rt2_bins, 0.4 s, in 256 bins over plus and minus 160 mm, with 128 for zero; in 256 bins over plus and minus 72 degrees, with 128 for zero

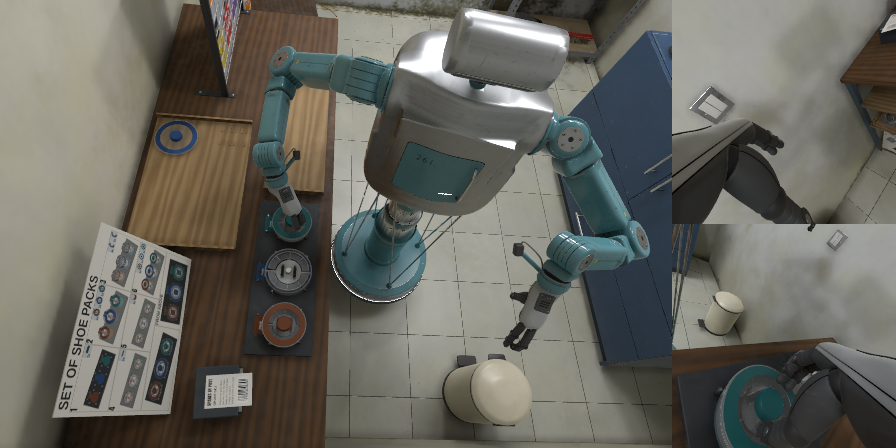R 265 -356 73, 2 1 -100, 71 70 2, 52, tips 15 12 124, 24 78 125, 7 79 125. L 445 251 270, 0 0 -100, -100 0 0, 96, tips 15 12 123, 21 -106 124, 4 -106 125. Base. Camera 766 -179 1176, -43 -3 -90, -27 96 9

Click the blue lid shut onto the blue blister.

0 105 69 153 128 128 95 121 128 129 127 128 128 128 128 128 128 128 128 128 128 128 128 0 128 128 128 128 128 128 128 128 128 128 128 128
